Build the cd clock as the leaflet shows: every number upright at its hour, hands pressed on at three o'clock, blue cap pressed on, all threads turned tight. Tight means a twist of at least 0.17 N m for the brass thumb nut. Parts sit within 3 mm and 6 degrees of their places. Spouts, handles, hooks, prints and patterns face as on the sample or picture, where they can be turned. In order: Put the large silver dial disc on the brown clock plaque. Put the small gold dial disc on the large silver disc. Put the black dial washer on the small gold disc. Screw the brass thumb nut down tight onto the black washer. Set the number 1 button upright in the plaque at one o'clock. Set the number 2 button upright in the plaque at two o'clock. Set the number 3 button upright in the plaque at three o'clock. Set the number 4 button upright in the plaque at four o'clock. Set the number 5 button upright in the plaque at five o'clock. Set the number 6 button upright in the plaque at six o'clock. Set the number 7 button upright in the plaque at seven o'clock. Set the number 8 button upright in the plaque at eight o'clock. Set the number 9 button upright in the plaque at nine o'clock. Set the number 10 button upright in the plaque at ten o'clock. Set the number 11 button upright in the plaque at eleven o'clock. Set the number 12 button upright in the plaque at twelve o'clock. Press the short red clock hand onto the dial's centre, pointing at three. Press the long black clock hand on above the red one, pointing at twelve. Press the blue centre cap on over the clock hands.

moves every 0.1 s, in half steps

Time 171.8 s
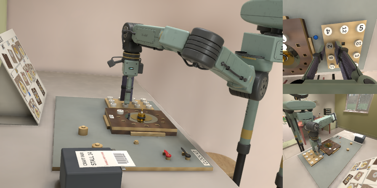C514 R495576564500600500489500599029e544515488

R496512498
R498514500
R500514500
R500512500500500500471
hold
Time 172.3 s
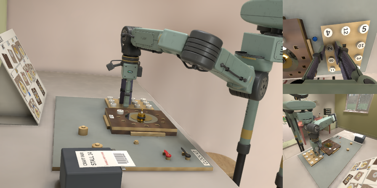C514 R494579563500600500489500599029e543517487

R500502500
hold
hold
hold
R500498500
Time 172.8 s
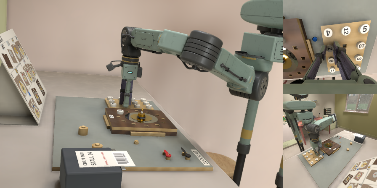C514 R494580563500600500489500599021e543517487

R500486500
R500472498500504500500
R501464490500528500500
R503466478500554500500
R503474458500580500500
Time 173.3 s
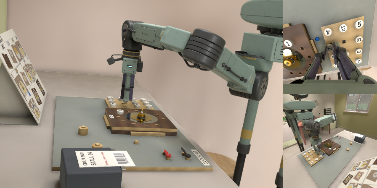C514 R494573561500600500507500600021e545516486

R504482440500598500500
R505492428500608500500
R506498424498612500500
R506500432498610500500e536524466
R505502444498608500500e534512474
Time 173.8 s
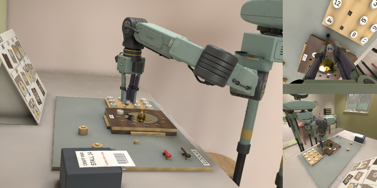C514 R495571546500600500578500563021e553525476

R503506460498596500500e522512483
R501512474500576500500e516510488
R501510488500544500500e508496497
R500504496
hold
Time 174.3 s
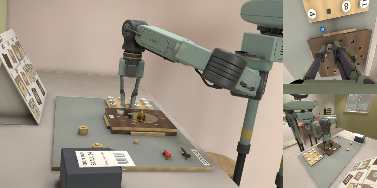C514 R496572538500600500600500504021e557526474

hold
R500506500500494500500
R500510500500490500500
R500516500500492500500
R500520500
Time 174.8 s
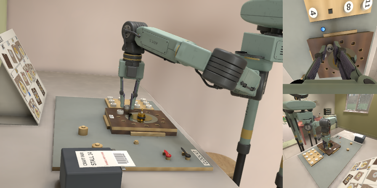C514 R496574538500600500600500508021e557526473

R500528500
R500536500
R500534500
R500530500
R500518500
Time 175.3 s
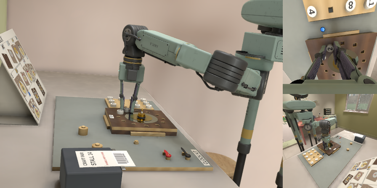C514 R496576538499600500600501509021e558528473

R500506500
R500502500
hold
hold
R500502500500500500510
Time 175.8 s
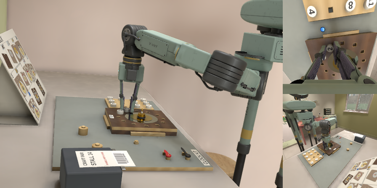C514 R496576538500600500600500509021e558527473

R500502500500500500508
hold
hold
R500494500
R500480500
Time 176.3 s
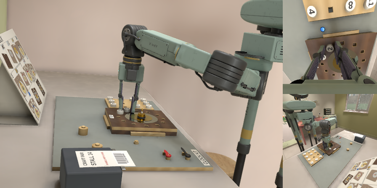C514 R496576538500600500600500509029e558527473

R501468510
R502462529
R505468555
R508480584
R511490606
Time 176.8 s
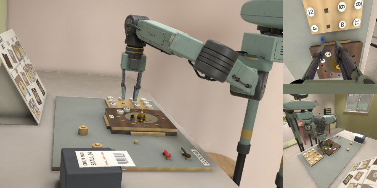C514 R497569548499600500600501509029e552522478

R512496616
R511500618
R512506616
R511512608
R510522598
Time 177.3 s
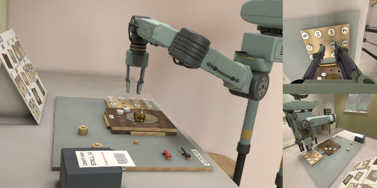C514 R500570580500600500600500509029e536517495

R507528573
R505534543
R501528520
R501516506
hold
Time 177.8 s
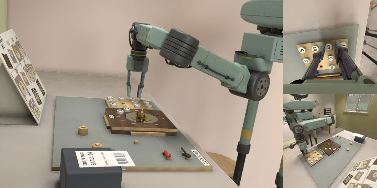C514 R501576589500600500600500509029e530518503

hold
hold
R496504498
R492508497
R492512499
R498514500
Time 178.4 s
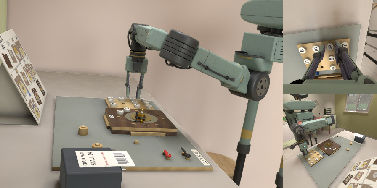C514 R500577588500600500600500509029e529519503

R500514500
R500512500500500500471
hold
hold
hold
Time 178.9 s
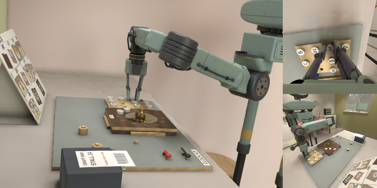C514 R500580588500600500600500509022e529520503

R500500500
hold
R500498500
R500486500
R500470496500496500500
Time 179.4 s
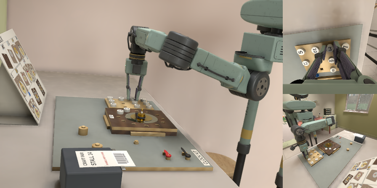C514 R500579588500600500600500509021e529520503

R503458478500476500500
R506454454500450498500
R508464420500426498500
R511476393500410500500e566502422
R513490377500404500500e577516413
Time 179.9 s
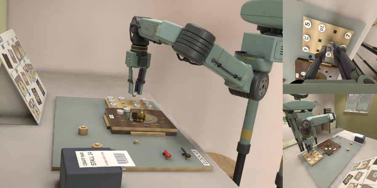C514 R501570577500600500589500547021e540514492

R514498375498404498500e589502420
R513502381498402498500e595484435
R511506395498404498500
R508514422498416498500e559504461
R504520448500432500500e532526472
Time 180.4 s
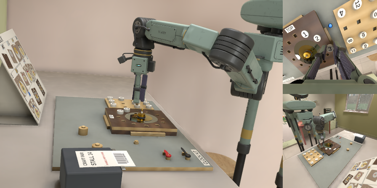C514 R505570546500600500516500599021e561514475

R503516478500464500500e510524485
R501508492498486500500
hold
hold
R500506502500498500500
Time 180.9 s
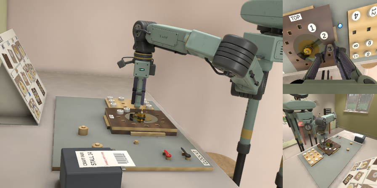C514 R505572543500600500500500600021e563517474

R500510500
R500516500
R500520500
R500530500
R500536500
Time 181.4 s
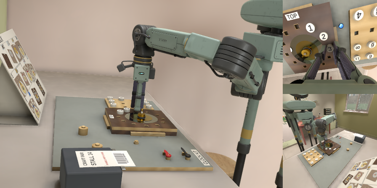C514 R505576543500600500499500600021e562518473

R500532500
hold
R500518500
R500504500
R500502500
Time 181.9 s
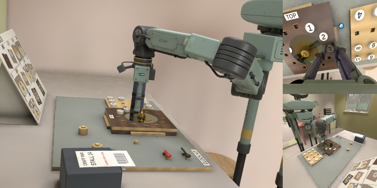C514 R505577543500600500499500600021e562518473

hold
hold
R500502500500500500510
R500502500500500500508
hold
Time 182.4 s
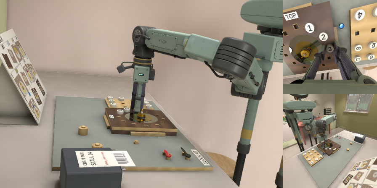C514 R505577543500600500499500600027e562518473

hold
R500492500
R500480500
R491472509
R475470521
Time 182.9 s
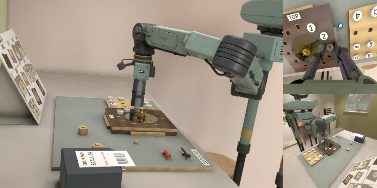C514 R504573543500600500499500600029e562517474

R453478540
R432490556
R423502565
R423512565
R441520549
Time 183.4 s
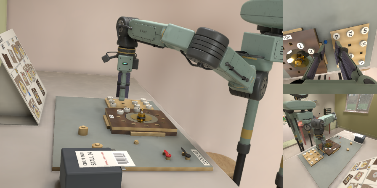C514 R488571557501600500499500600029e545515487

R464528532
R482526516
R493514505
R498504500
hold
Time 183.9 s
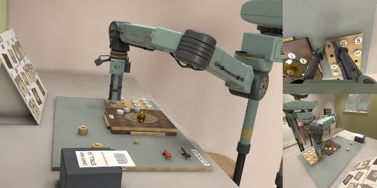C514 R483576561500600500499500600029e540517491

hold
R498504498
R497508496
R497514496
R498514500
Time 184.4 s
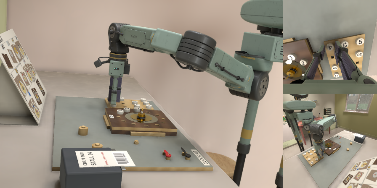C514 R483578561500600500499500600029e540518491

R500514500
R500512502500500500471
hold
R500502500
hold
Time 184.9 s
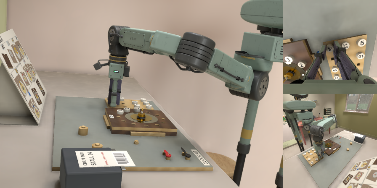C514 R483580561500600500499500600022e539519490

hold
hold
R500498500
R500486500
R500472500500504500500
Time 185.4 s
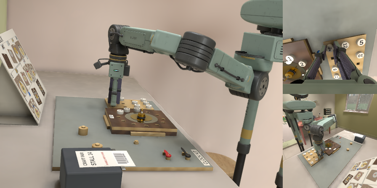C514 R483578561500600500499500600021e539518490

R504466499500526500500
R511470495500554500500
R520476488500582500500e508520483
R528480483500598500500
R539486479500606498500
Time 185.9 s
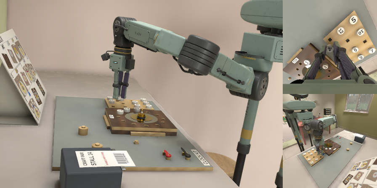C514 R486572559499600500549500587021e542520488

R545490475500608500500
R550494472500608500500
R552496470500606500500e541506465
R552498470498606498500e542500467
R552498470498608498500e546496468
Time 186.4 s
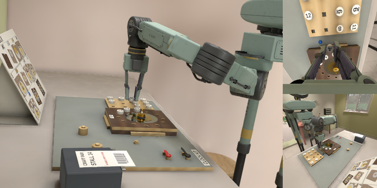C514 R499570552499600500599501512021e551524479

R550500470500610498500e546502470
R548500472500610500500e548496472
R543502477500608500500e539504477
R539502481500608500500e536498482
R533506482500610498500e532502484
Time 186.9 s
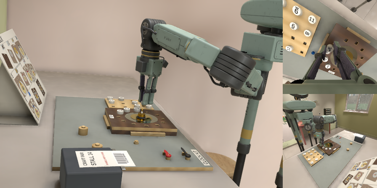C514 R511570545499600500566501425021e562524472

R524508485498604498500e520512486
R517512490498592500500e515504492
R509512495500574500500e511504493
R504506497500544500500e506502497
hold
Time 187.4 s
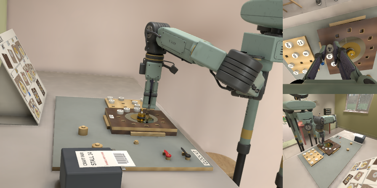C514 R515572542500600500500500400021e566526469

R500500500
hold
hold
hold
R500506500
R500512500500498500500
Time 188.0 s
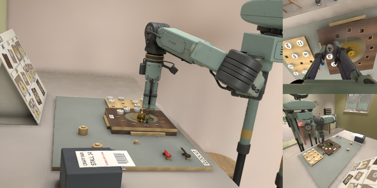C514 R515573543500600500500500400021e566526469

R500516500
R500518500
R500528500
R500538500
R500532500
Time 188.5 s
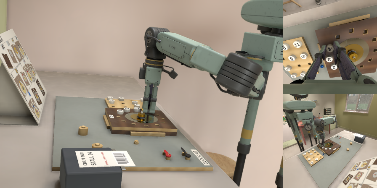C514 R515577543499600500501500400021e566528469

hold
R500518500
R500504500
R500502500
hold
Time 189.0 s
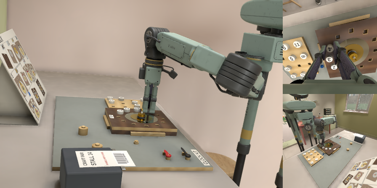C514 R515577543500600500501500400021e566528469

hold
R500502500500500500510
R500502500500500500508
hold
hold
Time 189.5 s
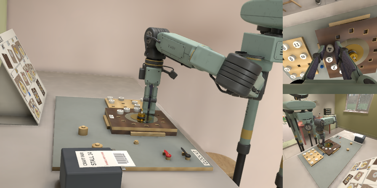C514 R515577542500600500501500400029e566528469

R500492500
R500480500
R493468509
R479462524
R460466545
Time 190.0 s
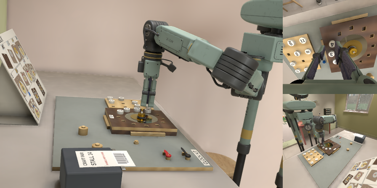C514 R513571544500600500501500400029e563525471

R439476569
R425488585
R418496592
R415502596
R415506596
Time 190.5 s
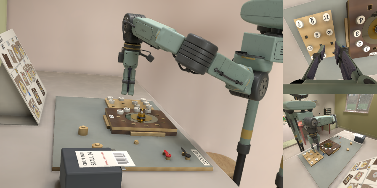C514 R495568565501600500501500400029e540520489

R422512589
R428522580
R444532563
R463540540
R484532516
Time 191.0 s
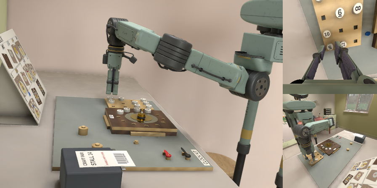C514 R479574584501600500501500400029e526522507

R493518505
hold
hold
hold
R498504498500490500500
R494508497500482500500
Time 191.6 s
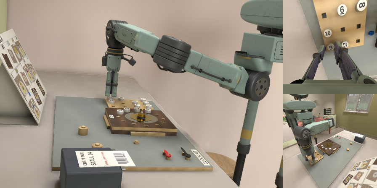C514 R478576584500600500503500400029e525523507

R494512497500486500500
R498514498
R500514500
R500512500500500500471
hold
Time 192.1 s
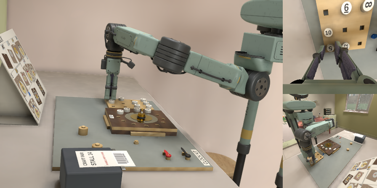C514 R478579584500600500509500400028e525525507

hold
hold
hold
hold
R500498500
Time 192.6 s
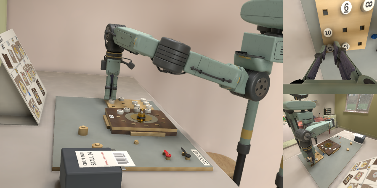C514 R478580584500600500509500400021e525525507

R500486500
R502470498
R516456484
R535450464
R563460435
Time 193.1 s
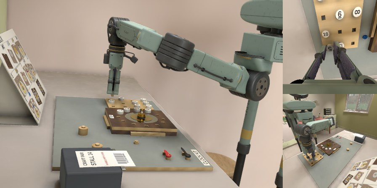C514 R480573582500600500509500400021e528521504

R583474416e574482410
R597488401
R597496399
R600502398500502496500
R599502400
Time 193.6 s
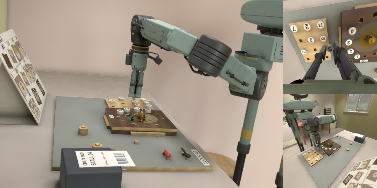C514 R501568559499600500509500400021e551520480

R595504405
R585508414498500498500
R562518437
R539524461
R519520480
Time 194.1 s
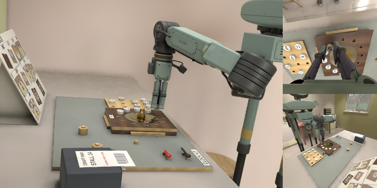C514 R522571539499600500508500400021e574527466

hold
hold
hold
R500506500500502500500
R500512500500504500500
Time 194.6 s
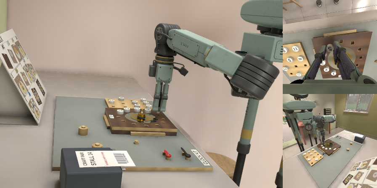C514 R523573537500600500508500400021e575528465

R500516500500504500500
R500518500
R500528500
R500536500
R500532500
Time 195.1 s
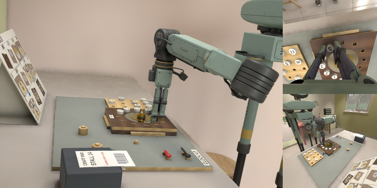C514 R523577537500600500506500400021e575530465

hold
R500518500
R500504500
R500502500
hold
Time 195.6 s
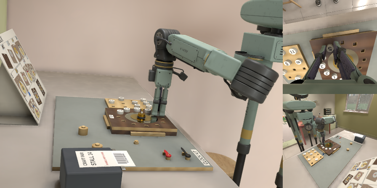C514 R523577537500600500506500400021e575530465

hold
R500502500500500500510
R500502500500500500508
hold
hold
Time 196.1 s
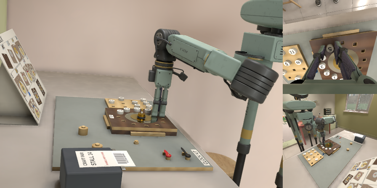C514 R523577537500600500506500400028e575530465

hold
hold
R500492500
R500480500e502486502
R495468511500508500500e489476509
R484464530500524500500
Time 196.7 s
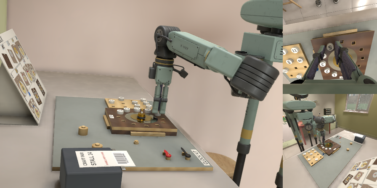C514 R523573538500600500504500400029e575528465

R470470559500540500500
R457482587500554500500
R449494604500560500500
R445502614500564500500
R448508610500564500500
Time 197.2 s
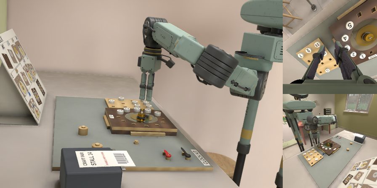C514 R512569560500600500459500409029e549525479

R451518603502564500500
R462528580502558502500
R475536551502550502500
R489530523502534502500
R495516509
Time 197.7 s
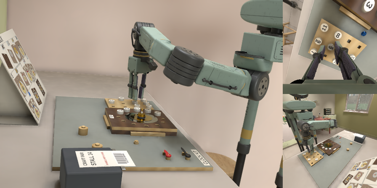C514 R504575577500600500423500437029e533530493

hold
hold
hold
R496504500
R494508499
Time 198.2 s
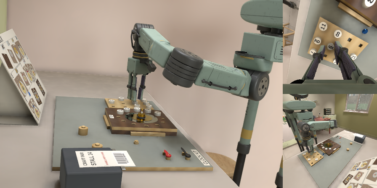C514 R503576577500600500422500438029e533531493

R494514499
R496514500
R498514500
R500512500500500500471
hold
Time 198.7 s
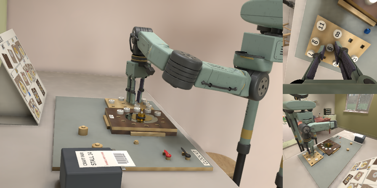C514 R503579577500600500422500438029e533533493

hold
hold
hold
hold
R500498500
